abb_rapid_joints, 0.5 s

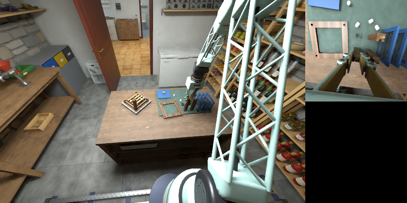R joints 16 42 114 -1 24 -16, 706 -193 1005, 0 0 -100, 1 -100 0, 25. Torso joints 277. Base. Head -5 47. Camera 62 203 1707, 68 -5 -73, -8 -100 0
MoveAbsJ [15.8,42.2,113.9,-0.7,23.8,-15.6], vmax, fine, tool0;
g_MoveTo 24.9;
Set_torso [277.3];
Set_base [0.0,0.0,0.0];
Set_head [-4.6,46.7];

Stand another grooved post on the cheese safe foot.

MoveAbsJ [9.6,38.1,111.1,-0.7,30.9,-1.2], vmax, fine, tool0;
g_MoveTo 0.2;
Set_base [0.1,0.1,0.0];
Set_head [-4.7,46.7];
